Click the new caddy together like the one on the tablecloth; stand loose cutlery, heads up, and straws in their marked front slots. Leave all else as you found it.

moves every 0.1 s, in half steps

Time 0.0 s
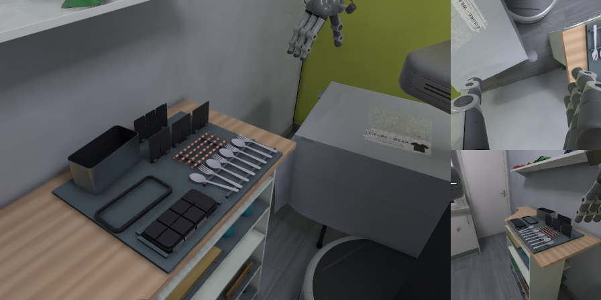C537 R577603529500600500416500446152t500408676i530590678m500590678r470590678e615460476

hold
B500500501
B500500505
B500500509
B500500512
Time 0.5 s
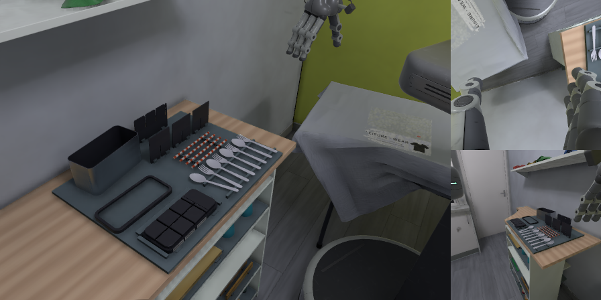C537 R575603528500600500417500445152t500408676i530590678m500590678r470590678e615460475

B500500514
B500500515
B500500513
B500500510
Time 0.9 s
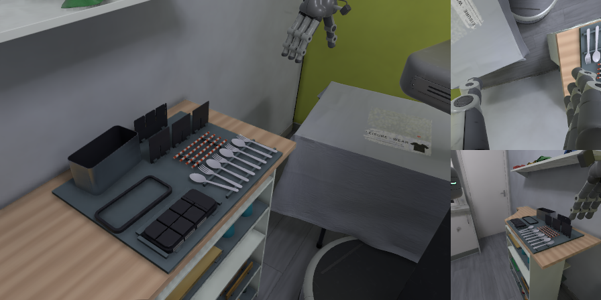C537 R571603525500600500419500441152t500408676i530590678m500590678r470590678e612460474

B500500506
hold
hold
B500500501
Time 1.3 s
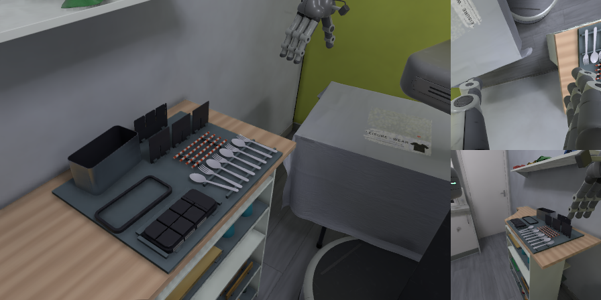C537 R570603524500600500420500440152t500408676i530590678m500590678r470590678e612460473

hold
B500500502
B500500503
B500500504
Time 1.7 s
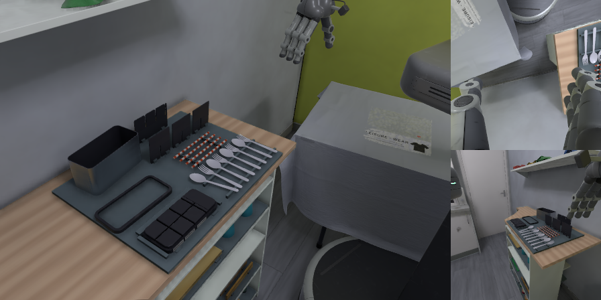C537 R569603524500600500420500440152t500408676i530590678m500590678r470590678e611460473

B500500504
B500500504
B500500505
B500500506
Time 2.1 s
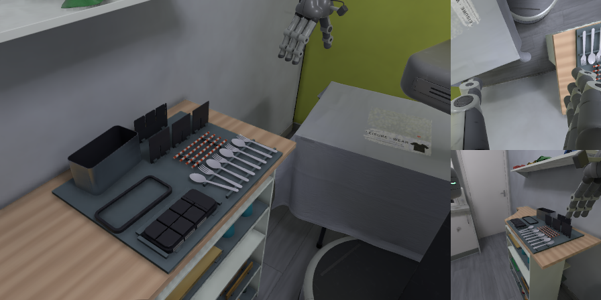C537 R568603523500600500421500439152t500408676i530590678m500590678r470590678e611460473

B500500506
B500500506
B500500507
B500500507
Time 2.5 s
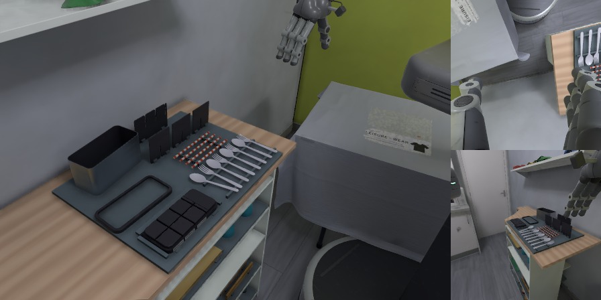C537 R566603521500600500422500437152t500408676i530590678m500590678r470590678e610460472

B500500507
B500500507
B500500508
B500500508
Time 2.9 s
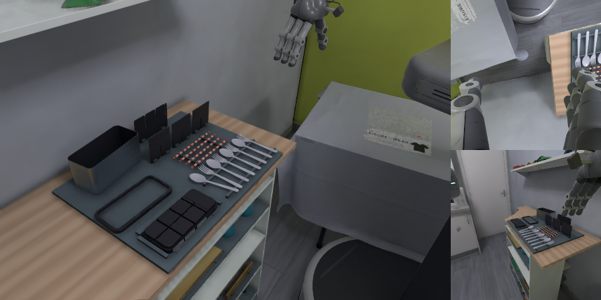C537 R563603519500600500423500436152t500408676i530590678m500590678r470590678e608460471

B500500509
B500500509
B500500509
B500500508
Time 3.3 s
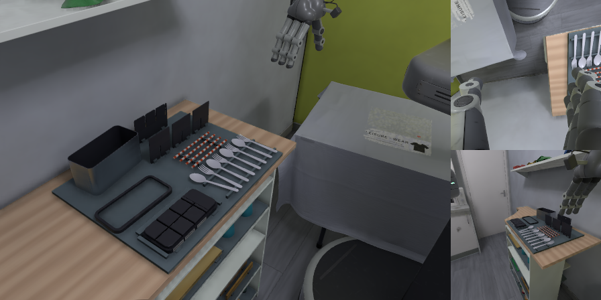C537 R561603516500600500425500434152t500408676i530590678m500590678r470590678e607460470

B500500508
B500500509
B500500509
B500500509
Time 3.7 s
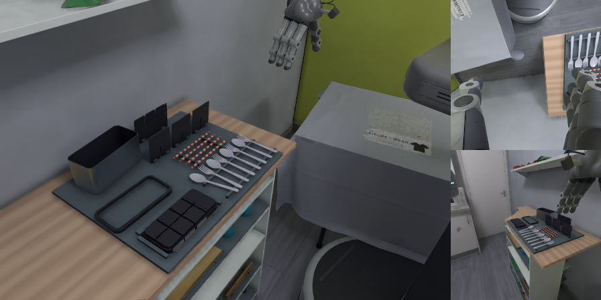C537 R558603514500600500427500432152t500408676i530590678m500590678r470590678e606460468

B500500508
B500500508
B500500508
B500500508
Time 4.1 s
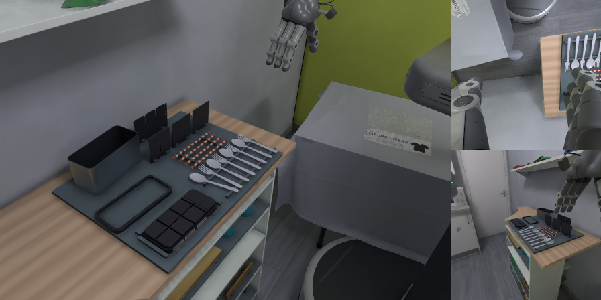C537 R556603511500600500429500430152t500408676i530590678m500590678r470590678e605460467

B500500508
B500500507
B500500507
B500500507
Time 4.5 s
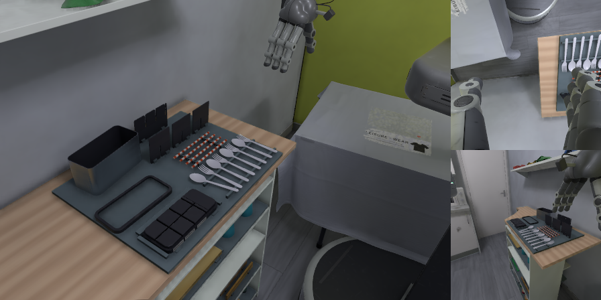C537 R554603509500600500430500428152t500408676i530590678m500590678r470590678e603460466

B500500506
B500500505
B500500505
B500500505
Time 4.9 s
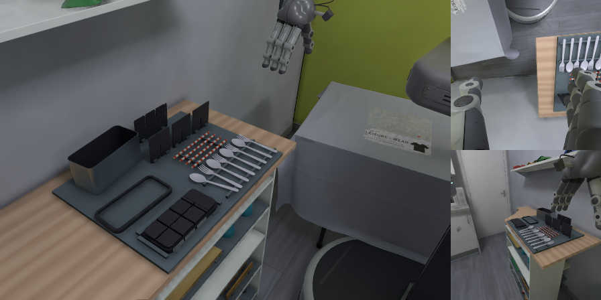C537 R552603507500600500432500427152t500408676i530590678m500590678r470590678e603460465

B500500504
B500500504
B500500503
B500500503
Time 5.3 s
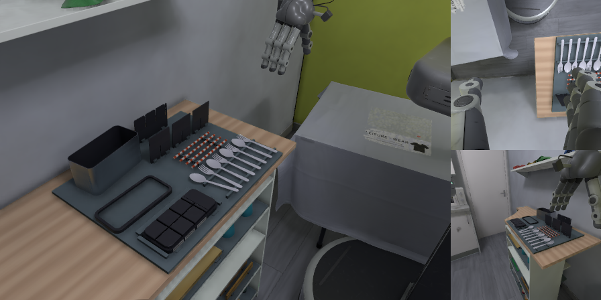C537 R551603506500600500433500426152t500408676i530590678m500590678r470590678e602460465

hold
B500500501
hold
B500500501
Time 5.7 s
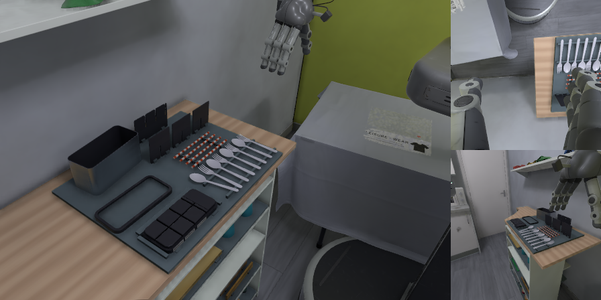C537 R551603506500600500433500426152t500408676i530590678m500590678r470590678e602460464

B500500505
B500500511
B500500519
B500500526
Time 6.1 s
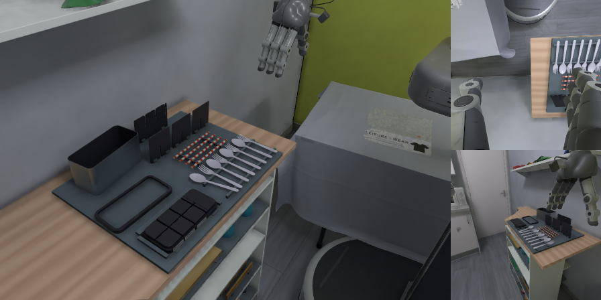C537 R547603501500600500436500423152t500408676i530590678m500590678r470590678e601460463

R498500499 B500500532
B500500538
B500500545
B500500551
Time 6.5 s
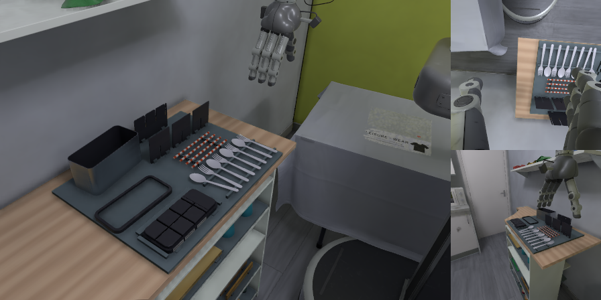C537 R537603487500600500446500416152t500408676i530590678m500590678r470590678e596460456

R500500497 B500500556
B500500560
B500500564
B500500569
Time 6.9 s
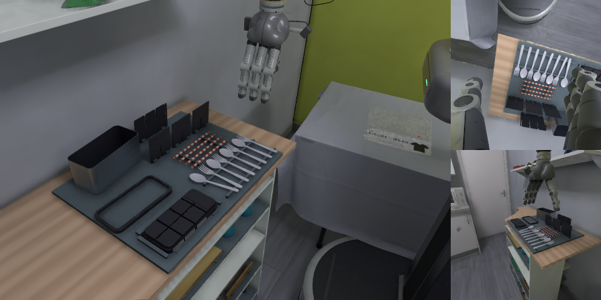C537 R526603464500600500464500407152t500408676i530590678m500590678r470590678e590460445

B500500573
B500500576
B500500578
B500500580
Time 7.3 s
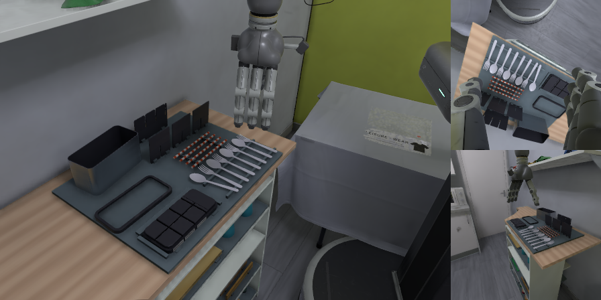C537 R520603433500600500487500401152t500408676i530590678m500590678r470590678e586460430

B500500582
B500500582
B500500582
B500500581
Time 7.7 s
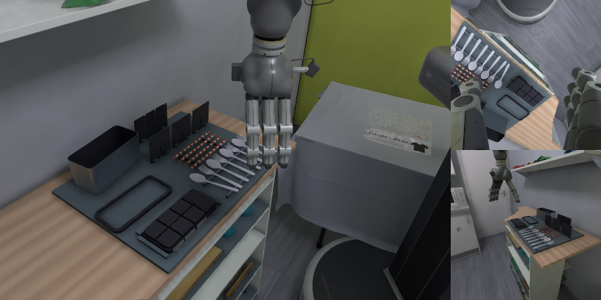C537 R521603399500600500512500401152t500408676i530590678m500590678r470590678e585460413

B500500580
B500500578
B500500576
B500500574
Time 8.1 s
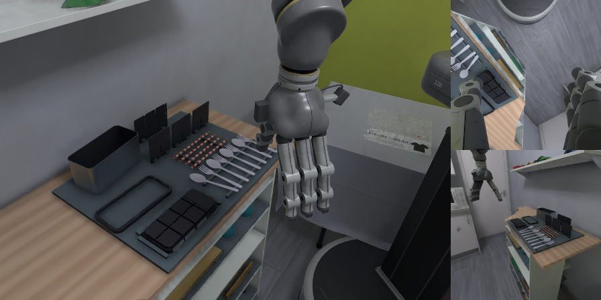C537 R529603368500600500536500407152t500408676i530590678m500590678r470590678e589460397

B500500570
B500500566
B500500561
B500500556
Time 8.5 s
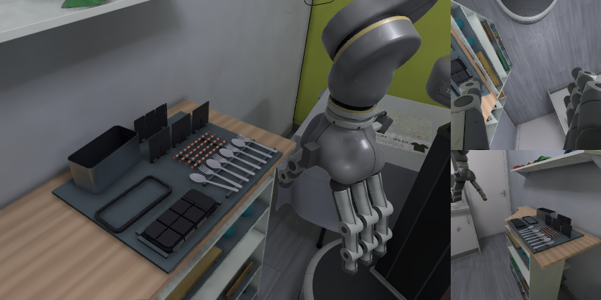C537 R542603344500600500554500416152t500408676i530590678m500590678r470590678e595460384

B500500551
B500500545
B500500539
R499500502 B500500533
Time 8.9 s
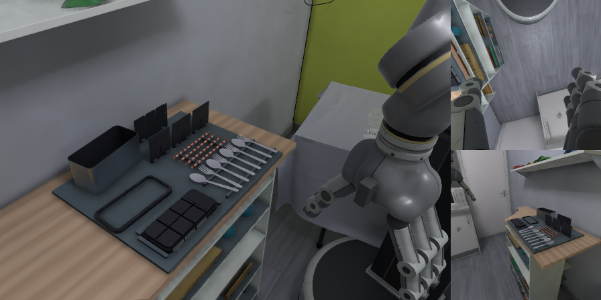C537 R553603330500600500565500424152t500408676i530590678m500590678r470590678e601460376

B500500526
B500500519
B500500512
R499500502 B500500505
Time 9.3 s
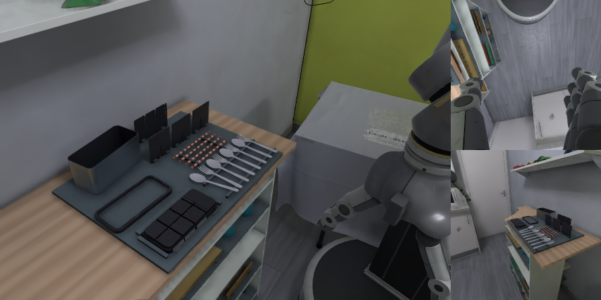C537 R558603325500600500569500427152t500408676i530590678m500590678r470590678e603460373

B505500501
B514500500
R497500497 B526500499
B537500499
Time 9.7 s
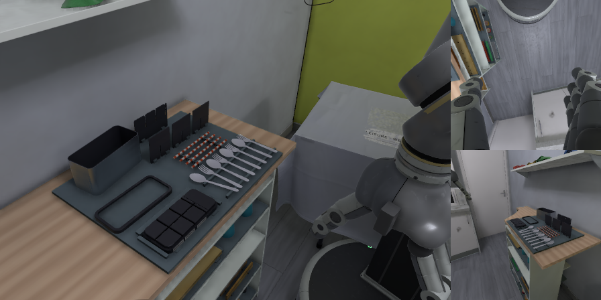C537 R552603320500600500569500427152t500408676i530590678m500590678r470590678e599460369

B547500499
B554500499
B559500499
B562500500
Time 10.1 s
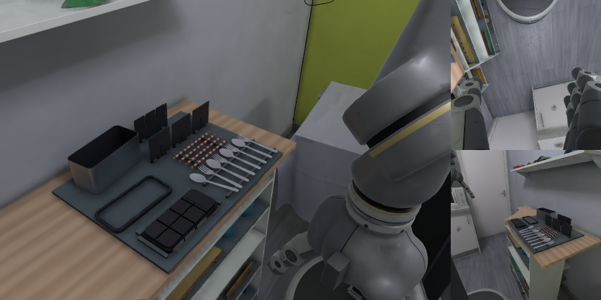C537 R534603303500600500568500427152t500408676i530590678m500590678r470590678e582460353

B563500500
B562500499
B558500499
B551500500
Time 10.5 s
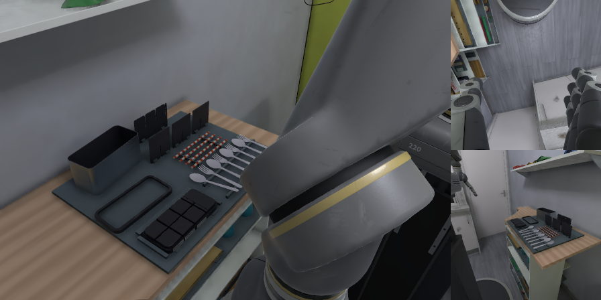C537 R514603285500600500568500427152t500408676i530590678m500590678r470590678e562460335

B544500500
B534500500
B523500500
B512500500
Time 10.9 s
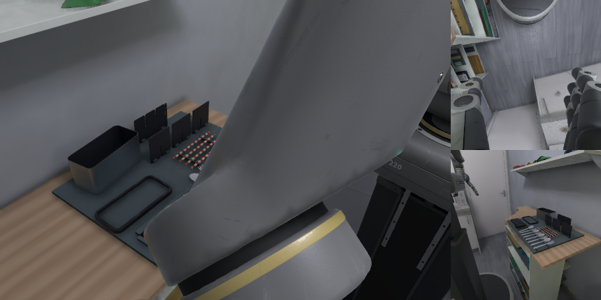C537 R504603276500600500568500427152t500408676i530590678m500590678r470590678e550460324

B503500496
B499500488
B499500476
B500500464
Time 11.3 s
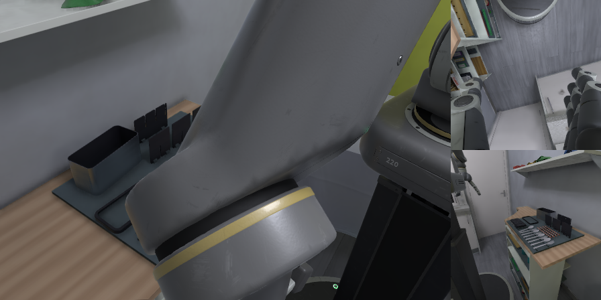C537 R499603281500600500564500424152t500408676i530590678m500590678r470590678e548460325

R497502503 B500500453
B500500445
B500500437
B500500431
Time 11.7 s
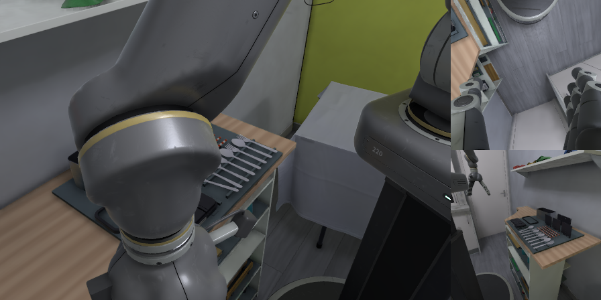C537 R485603300500600500550500413152t500408676i530590678m500590678r470590678e541460334

R497500500 B500500427
B500500426
B500500425
B500500426
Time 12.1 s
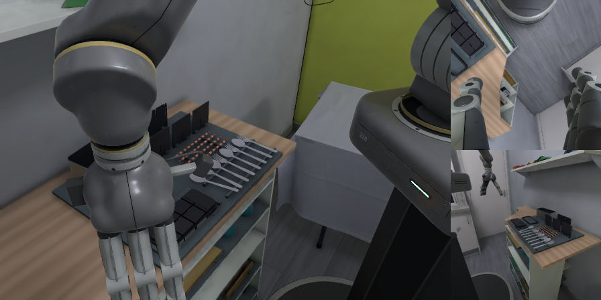C537 R472603329500600500528500404152t500408676i530590678m500590678r470590678e535460349

B500500430
B500500436
B500500442
B500500450
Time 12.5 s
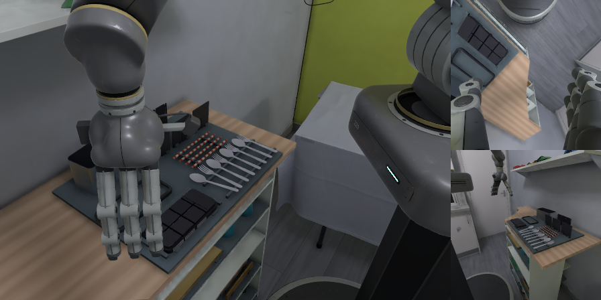C537 R466603354500600500509500400152t500408676i530590678m500590678r470590678e532460362

R501500498 B500500461
B500500472
B500500484
R500498497
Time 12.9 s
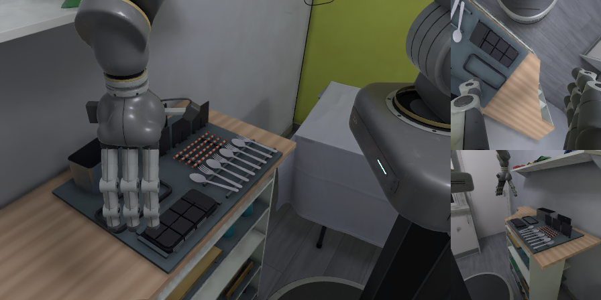C537 R466603364500600500502500400152t500408676i530590678m500590678r470590678e531460368

hold
hold
hold
R500502516500506500500t500501500i500499500m500499500r500499500
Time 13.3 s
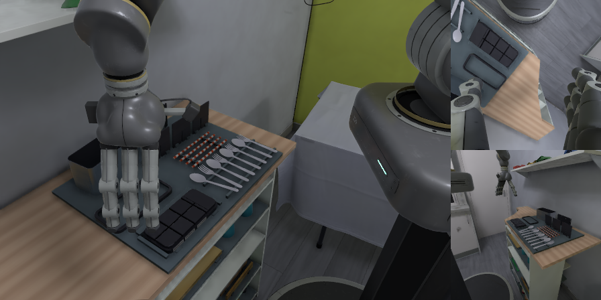C537 R466603363500600500501500400152t500408676i530590678m500590678r470590678e531460368

R500502531500512500500t500510500i500490500m500490500r500490500
R502504554500520500500t500512500i500488500m500488500r500488500
R502508572500526500500t500511499i500489499m500489499r500489499
R503512586500530500500t500508499i500490499m500490499r500490499
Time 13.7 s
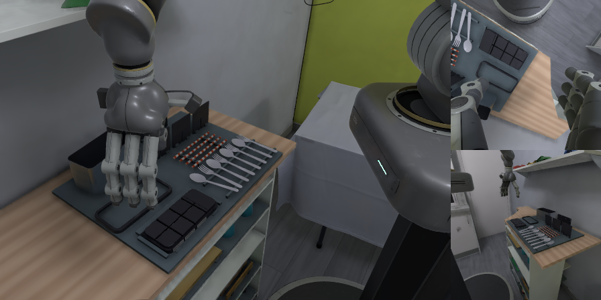C537 R466605376500600500485500401134t500420676i530577678m500577678r470577678e531461372

R507514595500532500500t500507500i500489500m500489500r500489500
R512516598500532500500t500506500i500488500m500488500r500488500
R514520595500530500500t500507500i500488500m500488500r500488500
R518526591500530500500t500507499i500490500m500490500r500490500
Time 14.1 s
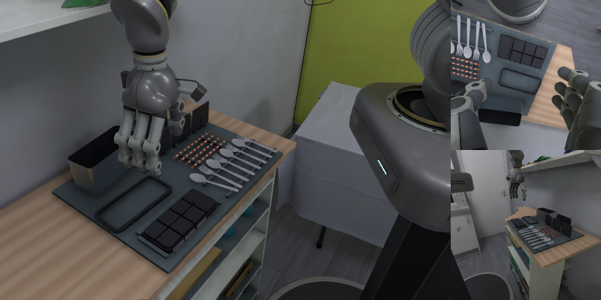C537 R469609398500600499461500408113t500427676i530563678m500563678r470563678e529463380

R522530586500530500500t500508499i500495500m500495500r500495500
R528534588502528501500t500509499i500496500m500496500r500496500
R532536589502528501500t500509500i500498500m500498500r500498500
R534540584500530500500t500503501i500495500m500495500r500495500
